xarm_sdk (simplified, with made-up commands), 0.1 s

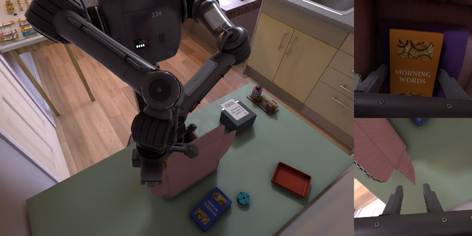R 597 -167 277, -5 -13 -99, 94 -35 0, 36. L 451 -43 29, 0 0 -100, 99 16 0, 93. Base. Camera 847 -184 805, -59 23 -77, 40 92 -3
right.set_servo_cartesian([597.3, -166.9, 276.6, -180.0, 7.7, 69.3])
right.set_gripper_position(277)
left.set_servo_cartesian([450.8, -43.4, 29.2, -179.8, 0.0, 99.4])
left.set_gripper_position(718)
base.move(0.0, 0.0, 0.0)

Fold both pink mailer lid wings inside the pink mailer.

right.set_servo_cartesian([597.1, -166.7, 276.8, -180.0, 7.8, 69.3])
left.set_servo_cartesian([451.2, -42.9, 42.2, -179.8, 0.1, 99.4])
